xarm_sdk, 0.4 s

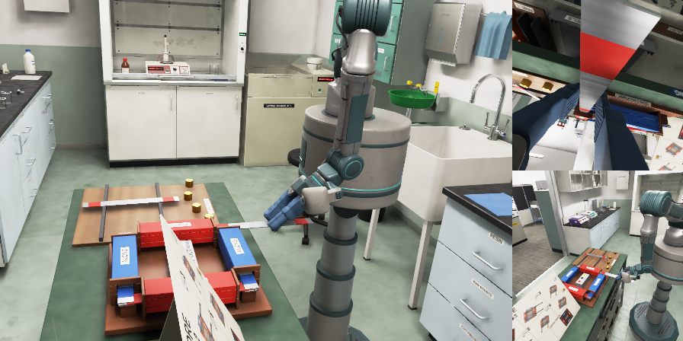R 224 410 948, 68 29 -67, -38 92 1, 29. Base. Camera 172 1477 1492, 9 -93 -35, -99 -12 6
arm.set_servo_cartesian([223.8, 409.5, 948.1, 179.1, 47.8, -158.0])
arm.set_gripper_position(276)
base.move(0.0, 0.0, 0.0)

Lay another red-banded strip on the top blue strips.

arm.set_servo_cartesian([270.0, 428.5, 948.7, 179.3, 48.2, -157.9])
arm.set_gripper_position(0)
